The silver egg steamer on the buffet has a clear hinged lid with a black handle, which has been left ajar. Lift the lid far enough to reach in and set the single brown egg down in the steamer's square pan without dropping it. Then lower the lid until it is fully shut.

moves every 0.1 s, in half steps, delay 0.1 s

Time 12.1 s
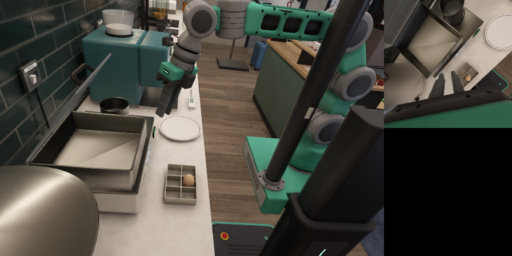C535 R489587391475597496553517583021e598518407

R549560496508466485500
R551562495508466485500
R549560498508466485500
R551566495506466486500
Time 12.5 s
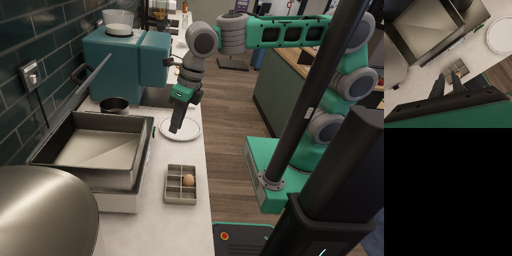C535 R499600390485599497532507594021e600518407

R551572497506466486500
R549580498504468486500
R545590497503470489500
R535588498501476491500
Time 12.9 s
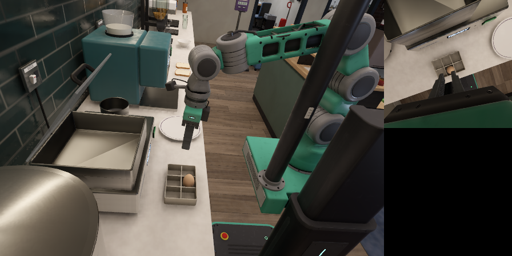C535 R509614390495600499509501600021e599519406

R520572498502486493500
R510548499501494498500
R502524499500498500500
hold
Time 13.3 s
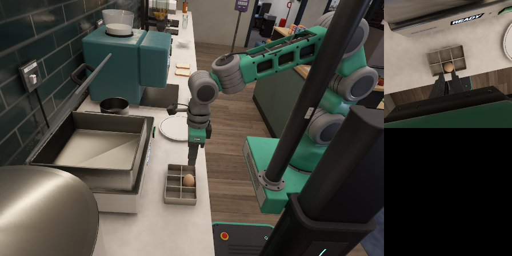C535 R514630389500600500497500600021e596521405

hold
hold
hold
hold
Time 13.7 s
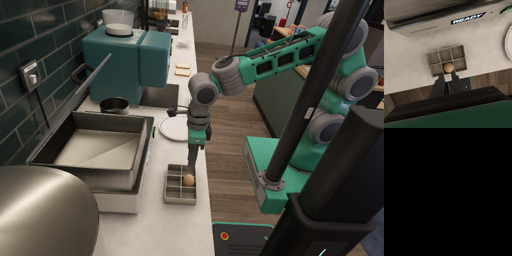C535 R514630389500600500497500600021e596521405

hold
R501520502500500500534
R501542502
R502560501
R501564502
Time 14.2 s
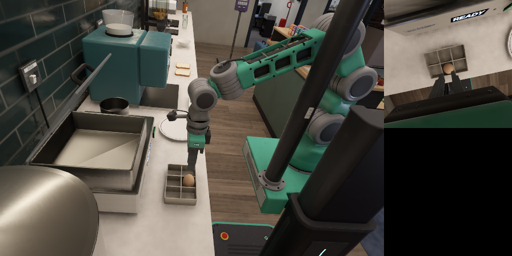C535 R514636389500600500497500600022e594522405

R502562501
R501558502
R500546500
R500538500
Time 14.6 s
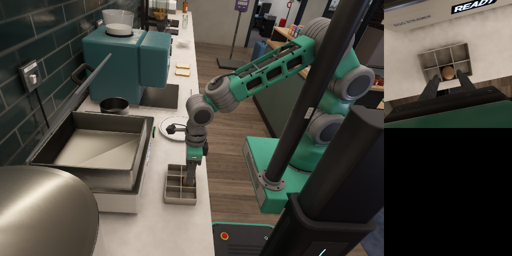C535 R514648390500600500497500600055e589525404

R500526500
R500520500
hold
hold
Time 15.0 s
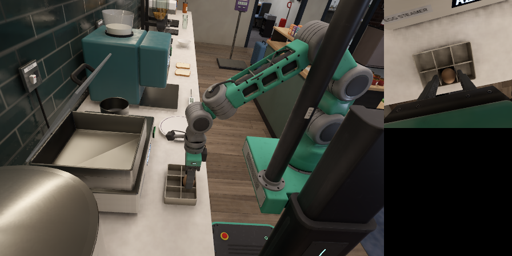C535 R514653390500600500497500600055e586527403

hold
R500500500
hold
R500500500500500500497
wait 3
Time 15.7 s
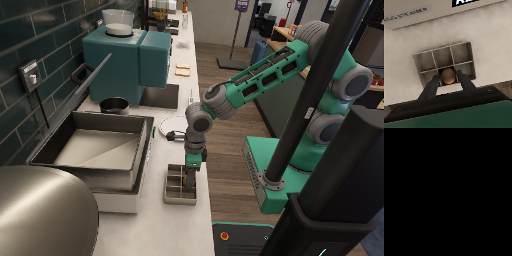C535 R514653390500600500497500600055e586527403

R500500500500500500497
hold
R500500500500500500497
hold
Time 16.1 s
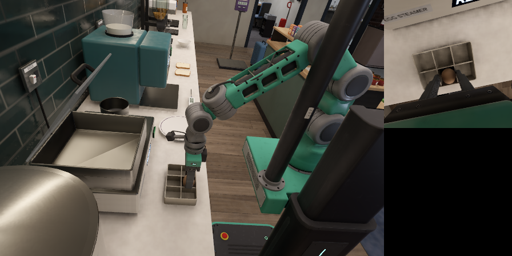C535 R514653390500600500497500600046e586527403

R500500500500500500497
hold
R502500499500500500497
hold
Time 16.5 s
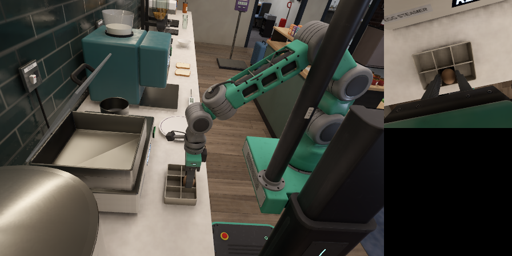C535 R514653390500600500497500600041e586527403

R500500500500500500497
hold
R500488500
R500468500
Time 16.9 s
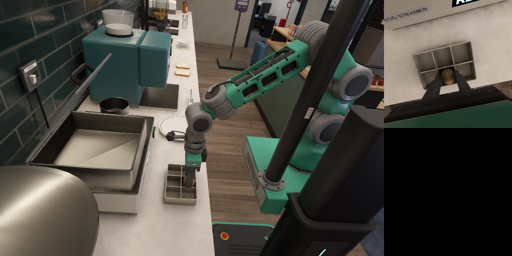C535 R514653390500600500497500600040e586527403

R500444500
R498428501
R490420501
R480416502
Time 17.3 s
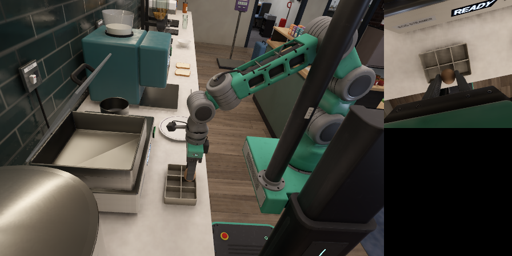C535 R514642390500600500497500600040e590524404

R475424499
R477442499
R483464499
hold
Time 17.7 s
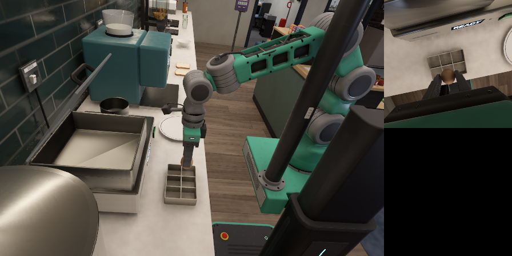C535 R509628390500600500497500600040e593522405

hold
hold
R484482501499500504500
R465462502498498507500
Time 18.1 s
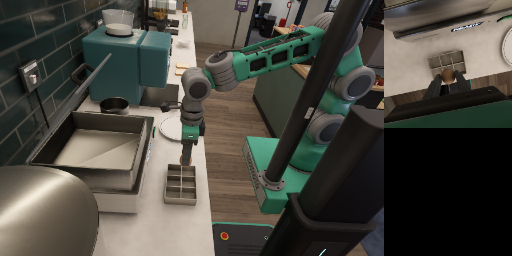C535 R508627390500600500497500600040e592522405

R442436503498498513500
R430424503498496515500
R420414504500496519500
R417414502498496520500
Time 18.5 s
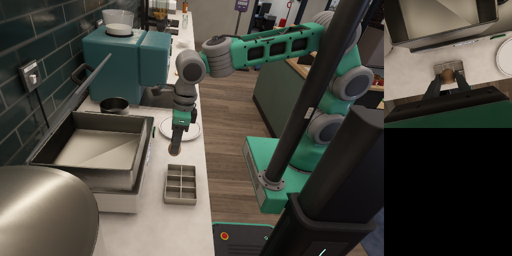C535 R496614390491600499495501600040e592521405

R411420502498496520500
R407432503498496520500
R395454505500496521500
R392480504500496521500
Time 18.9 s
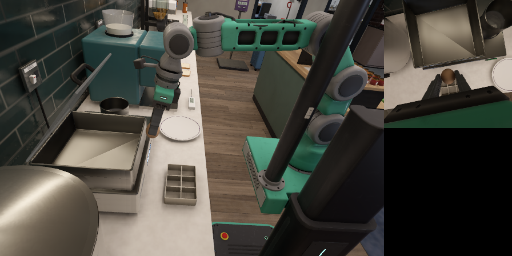C535 R478599391478597497492502600040e586522405

R397516504500498519500
R405546504499498517500
R417562502500498515500
R429566501500498513500
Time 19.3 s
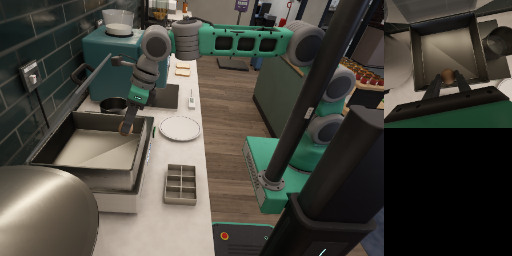C535 R458603392467594496490501600040e574529404

R446566500
R458564500
R466562498501500504500
R474558497
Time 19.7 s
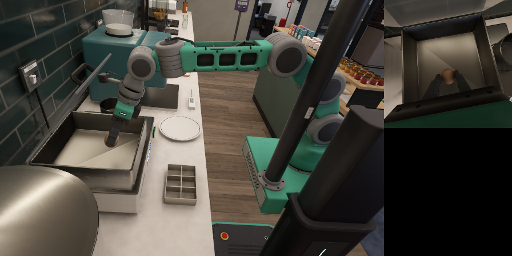C535 R447616392464593496489500599040e564537404

R487546498
R494534500
R498522499
R500514500
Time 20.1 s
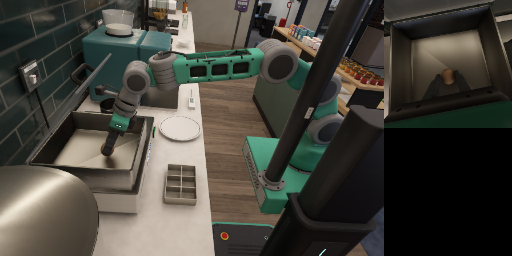C535 R444625391463593496489500599040e560542403

hold
hold
R502502499500500500516
hold
hold
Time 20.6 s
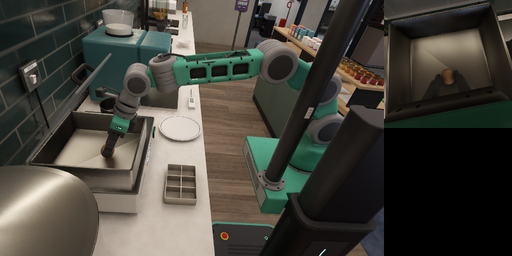C535 R444626391462593496489500599040e560542403

R500502500
hold
hold
hold
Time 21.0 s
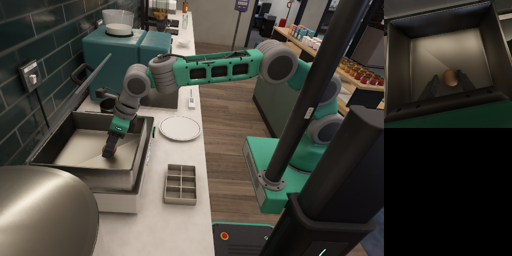C535 R444626391463593496489500599056e560542403

hold
R504488501
R513470500
R521446502498506501500
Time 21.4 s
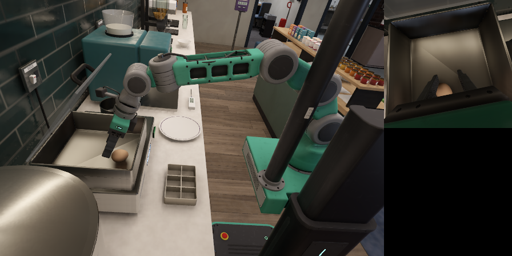C535 R444625391462593496489500599056e560542403

R532430503494514500500
R537424503490522501500
R539424505486530502500
R537426505484534503500
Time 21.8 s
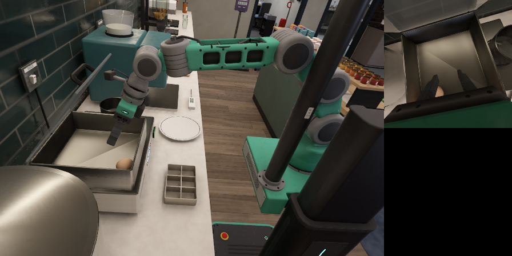C535 R451611392461592496501505600056e567534404

R537426505484534503500
R533432505486530502500
R528442502488526502500
R519462500492518502500
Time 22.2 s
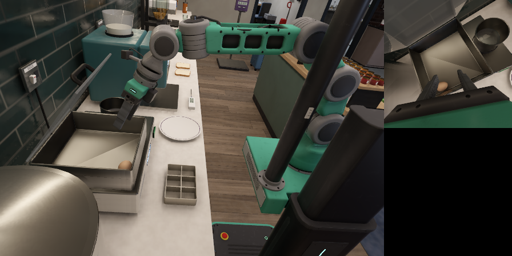C535 R458597393458590496523515596056e578526405

R511482501496508501500
hold
hold
hold
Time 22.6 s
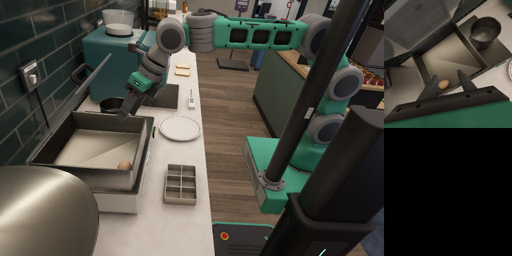C535 R460593393457590496528518594056e582524406

hold
hold
hold
R500498500500502500465
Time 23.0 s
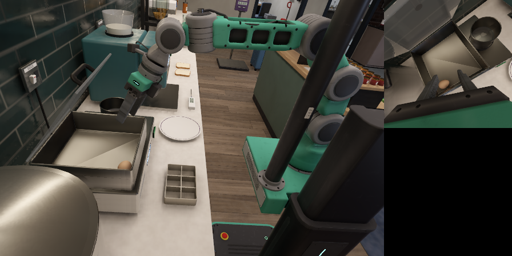C535 R460593393457590496528518594056e582524406

R500488500496506501500
R498476501492514502500
R499458502488522502500
R498448501484530503500
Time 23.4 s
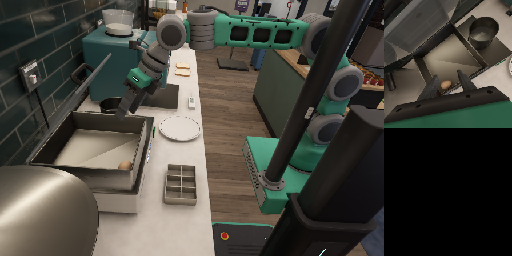C535 R459590393456589495534522592051e582524406

R498442501482532503500
R498440501483534505500
R494436502481534506500
R494438502480534504500
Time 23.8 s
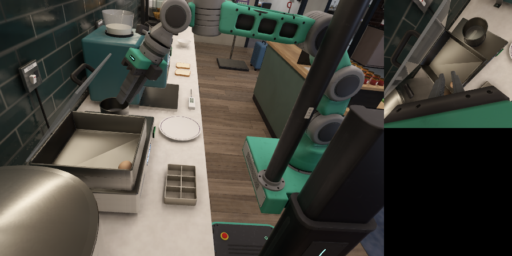C535 R459578393452588495553533578021e584522406

R492438502480534504500
R492440500480534504500
R489440499479532506500
R487438500478532504500
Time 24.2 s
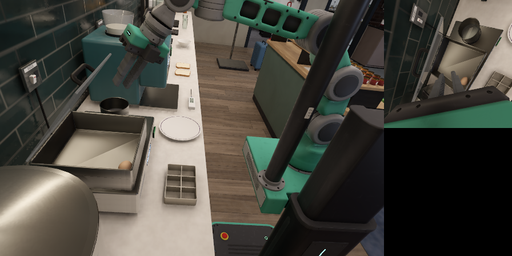C535 R457566393448585495568545558021e584521406

R483440499478532504500
R476440497478534504500
R470450497478532504500
R461458497476532505500
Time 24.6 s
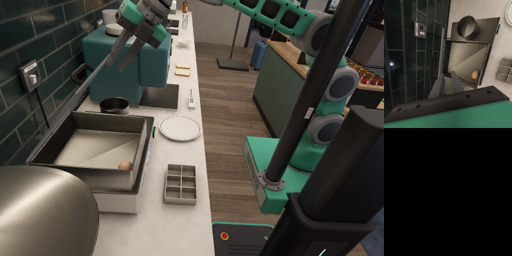C535 R454554393444583495577554533021e582522406

R453470496478530504500
R448480495480526504500
R455492495485520505500
R466498498490514503500
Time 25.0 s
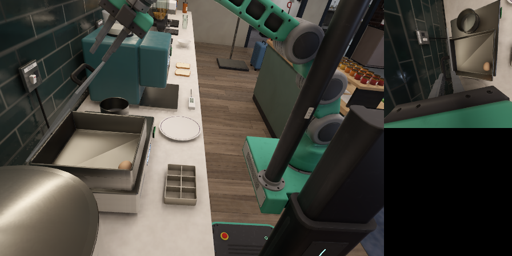C535 R444548392441581494580559509021e571527405

R480500498494506502500
R487500498496504501500
hold
hold
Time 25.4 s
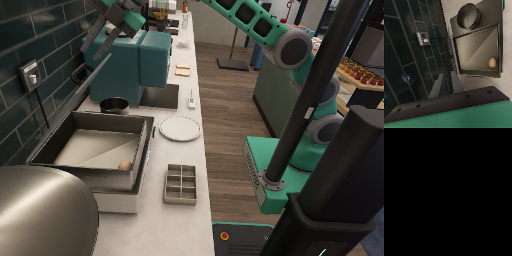C535 R440548392440580494580560502021e565532404

hold
hold
hold
R491512499
R480526498
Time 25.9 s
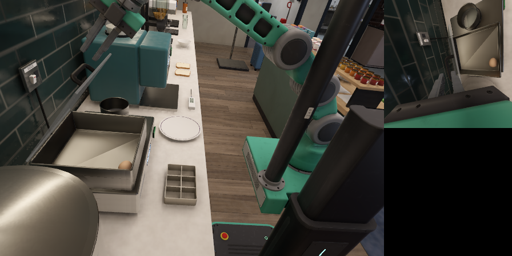C535 R440548392440580494580560502021e565532404

R472538498
R470538497
R472538498
R472536496
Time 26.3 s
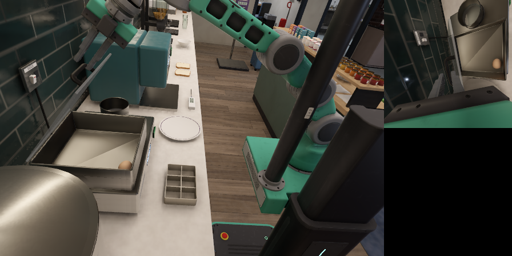C535 R435555391440580494580560502021e562535404

R477530499
R483520499
R494508500
hold
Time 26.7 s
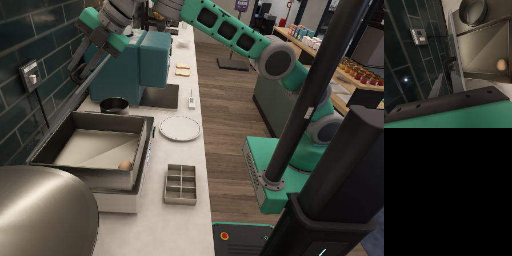C535 R430561391440580494580560502021e558540403

hold
R500500500500500500497
hold
hold
hold
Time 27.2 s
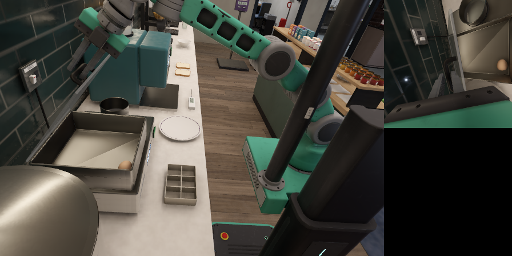C535 R430561391440580494580560502018e558540403

R500500500500500500497
hold
R500500500501500502497
hold
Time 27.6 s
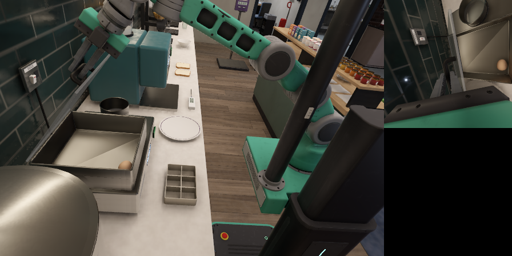C535 R430561391440580494580560502012e558540403

R500500500500500500497
hold
hold
hold
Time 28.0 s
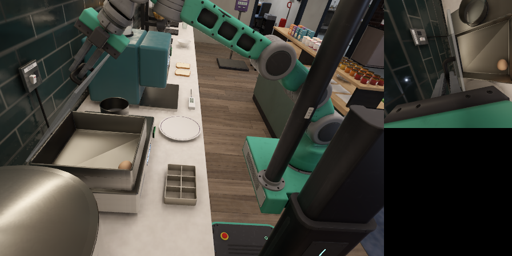C535 R430561391440580494580560502012e558540403

R511504501
R527516500501498496500
R549532502501498491500
R564548504503498489500
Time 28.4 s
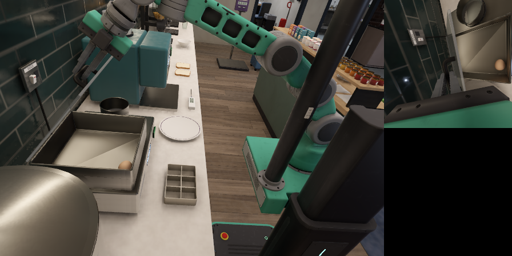C535 R434563391441581493581559502012e561537404

R572562503502500487500
R570570504504500484500
R563574502504500484500
R557578503504498484500
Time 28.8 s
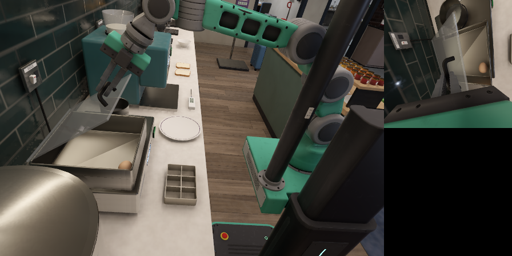C535 R447575391448585494585553502012e574527405

R551580503504498484497
R545584503504500484500
R536582502504500486500
R528578502502500487506
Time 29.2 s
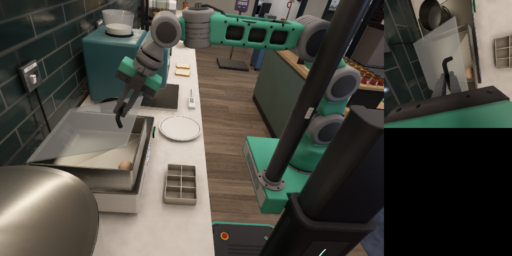C535 R457591391456590495590544502012e579525405

R519562500503498489500
R511546501
R506532500503498495500
R504524501
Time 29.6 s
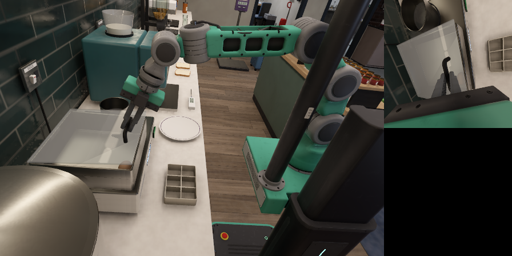C535 R460603391461592495592539502012e579526405

R502520501
hold
hold
hold
hold
